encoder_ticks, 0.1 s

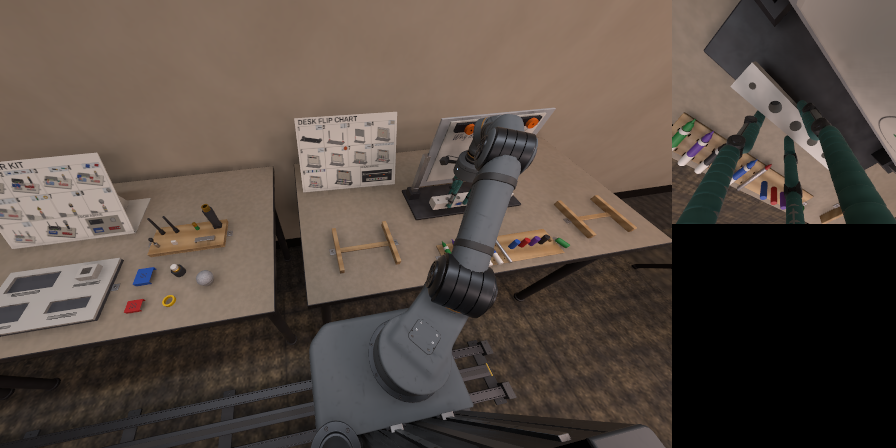R joints 53 -19 50 66 -24 70 38, 548 -415 74, 2 -9 -100, 100 0 2, 57. Torso joints 687. Base. Camera 14 156 734, 60 -11 -79, -17 -98 0
2649,1834,2622,2798,1776,2850,2486,57,687,0,0,2048

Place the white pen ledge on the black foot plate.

2650,1831,2623,2805,1777,2837,2494,48,687,0,0,2048
